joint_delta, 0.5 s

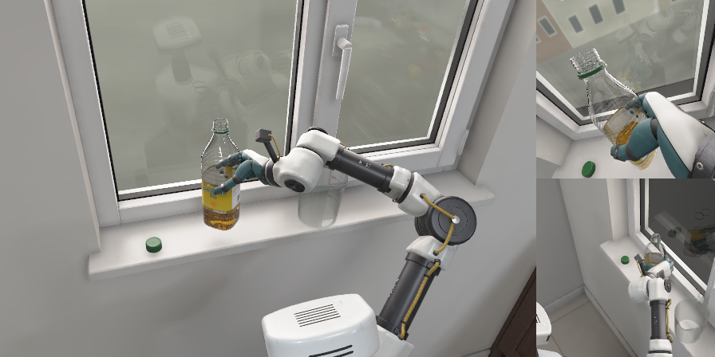R joints 35 130 102 -76 48 -80, 494 -371 151, 73 39 -56, 46 -89 -1, 76, tips 14 6 124, 20 97 126, 3 96 125, -13 93 121, -28 94 107. Torso joints 177. Camera 37 360 771, 34 -74 -58, -89 -45 5

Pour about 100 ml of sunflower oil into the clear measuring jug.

R491555470596590596485t503523498i500487502m501491500r500497500l500500500
